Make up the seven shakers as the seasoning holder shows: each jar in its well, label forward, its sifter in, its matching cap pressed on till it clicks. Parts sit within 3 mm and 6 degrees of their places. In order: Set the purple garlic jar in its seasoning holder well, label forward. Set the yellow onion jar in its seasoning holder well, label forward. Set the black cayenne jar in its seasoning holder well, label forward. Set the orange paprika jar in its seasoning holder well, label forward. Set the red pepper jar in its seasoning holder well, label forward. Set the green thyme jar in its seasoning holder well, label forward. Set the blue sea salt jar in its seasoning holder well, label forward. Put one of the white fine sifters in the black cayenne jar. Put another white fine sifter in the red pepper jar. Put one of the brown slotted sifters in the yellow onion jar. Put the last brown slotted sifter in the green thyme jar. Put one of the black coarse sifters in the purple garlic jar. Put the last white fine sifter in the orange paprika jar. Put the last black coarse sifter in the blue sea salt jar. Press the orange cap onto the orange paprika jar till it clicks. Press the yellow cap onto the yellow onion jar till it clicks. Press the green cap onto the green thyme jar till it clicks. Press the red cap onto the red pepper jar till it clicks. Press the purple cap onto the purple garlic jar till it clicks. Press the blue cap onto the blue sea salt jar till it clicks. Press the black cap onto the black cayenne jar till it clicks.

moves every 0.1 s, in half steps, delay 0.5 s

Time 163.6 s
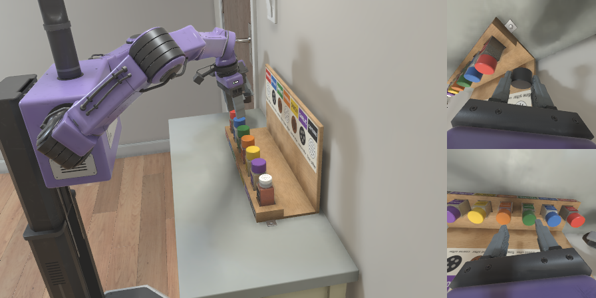C528 R503618528514599507461499592054e463549449 L514629589538586466567500574040e416588640

R485494373494488504500e455530399 L505478371
R485498371494488504500 L505482371
R485498371494488506500 L505484371
R485502371496488506500 L505486369e561474422
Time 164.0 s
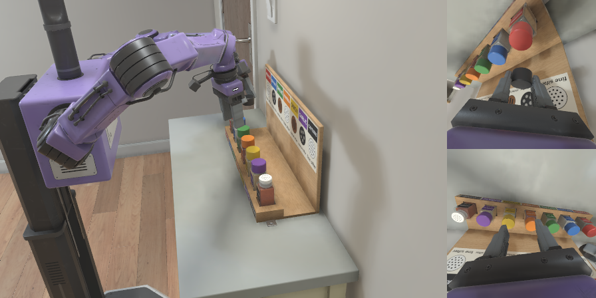C528 R500615505510599506454499589058e458549427 L515623566538586466567500574040e427584634

R485504371496488506500 L503488369e558478414
R485506373496488506500 L505490369e554482408
R487508371494488506500 L505494369e549482400
R485512373494486504500 L505498369e543486397
